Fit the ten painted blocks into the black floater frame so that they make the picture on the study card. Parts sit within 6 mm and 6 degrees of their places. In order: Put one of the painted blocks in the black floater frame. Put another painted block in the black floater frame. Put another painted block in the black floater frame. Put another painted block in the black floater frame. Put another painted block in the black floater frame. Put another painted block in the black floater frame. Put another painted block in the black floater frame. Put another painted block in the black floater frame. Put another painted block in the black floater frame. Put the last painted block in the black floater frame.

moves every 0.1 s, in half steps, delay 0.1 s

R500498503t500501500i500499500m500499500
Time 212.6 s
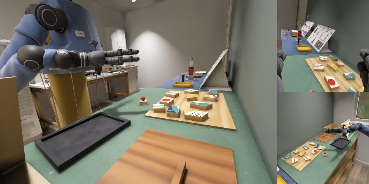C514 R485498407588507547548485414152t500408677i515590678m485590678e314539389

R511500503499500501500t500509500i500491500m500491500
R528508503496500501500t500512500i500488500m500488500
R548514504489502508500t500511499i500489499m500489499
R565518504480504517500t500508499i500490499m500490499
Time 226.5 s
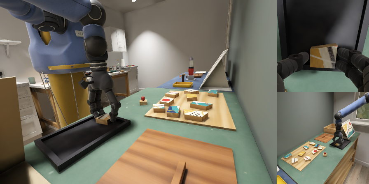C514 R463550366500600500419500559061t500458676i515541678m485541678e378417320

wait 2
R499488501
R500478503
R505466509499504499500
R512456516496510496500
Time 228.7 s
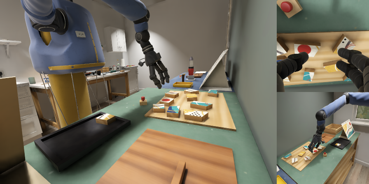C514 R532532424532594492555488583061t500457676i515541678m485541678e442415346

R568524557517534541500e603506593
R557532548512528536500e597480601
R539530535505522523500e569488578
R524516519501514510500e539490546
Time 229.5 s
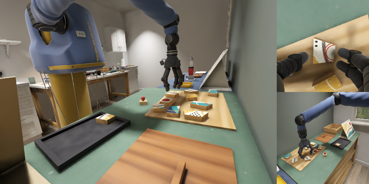C514 R547541436500600500579500562061t500457676i515541678m485541678e470415372

hold
hold
R501512504
R503526503
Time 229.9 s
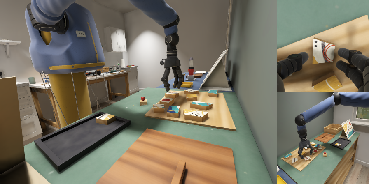C514 R547541437500600500578500562061t500457676i515541678m485541678e470415372

R501530501
R500526503
R500520503
R499512501
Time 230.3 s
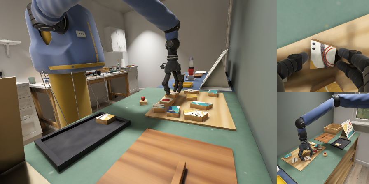C514 R548548437500600500578500562061t500457676i515541678m485541678e471419373

R499504501
hold
Rt500504500i500496500m500496500
Rt500505500i500495500m500495500
Ri500495500m500495500
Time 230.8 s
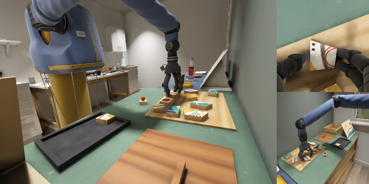C514 R548550437500600500578500562060t500458676i515541678m485541678e471421373

Rt500505500i500495500m500495500
Rt500501500i500498500m500499500
Rt500505499i500496499m500496499
Rt500509498i500493498m500493498
Rt500511498i500492498m500492498
hold
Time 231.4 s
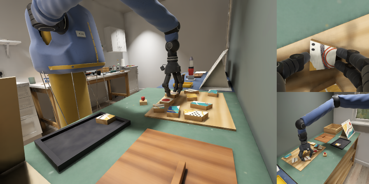C514 R548550437500600500578500562052t500461677i515537678m485536678e471421373

R498490504t500511498i500492499
R498482504
R499472501
R499470501
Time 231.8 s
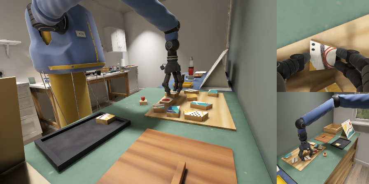C514 R548548437500600500578500562052t500462677i515537678m485536678e471420373

R499478501
R500490503
hold
hold
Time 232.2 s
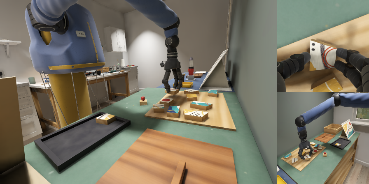C514 R547544437500600500578500562052t500462677i515537678m485536678e470418372

R490482496501498499500e492486491
R481464485500494494500e475476471
R460456469496484482500e445472439
R439458453492474469500e413470412
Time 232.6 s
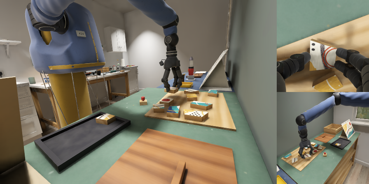C514 R546541435502600500577498564052t500462677i515537678m485536678e468415369

R425466442485468459500e393470403
R419470439478464454500
R414476436475458468500
R411478430475454488500e400484433
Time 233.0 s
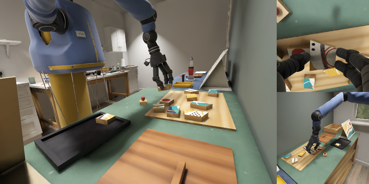C514 R532533423531595493558487580052t500462677i515537678m485536678e446408350

R410486426473452504500e402478441
R410488423471450511500e408480450
R408492422471450514500e405486453
R408492422473450515500e403490457
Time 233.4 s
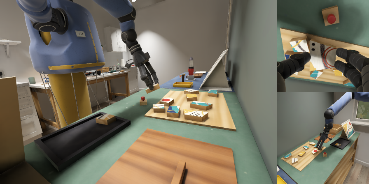C514 R512530406537592487524504597052t500462677i515537678m485536678e425403337

R407498423474450516500e402496461
R411498425474448516500e400498465
R411502425473448518500e395504465
R410504423474450519500e388512466
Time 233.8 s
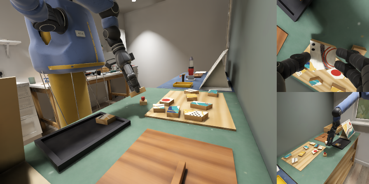C514 R492530388534593483484524596052t500462677i515537678m485536678e403401328

R408508422480450522500e380516471
R411512422487452527500e383522476
R415518423501456535500e390540481
R425522428516460543500e413538487
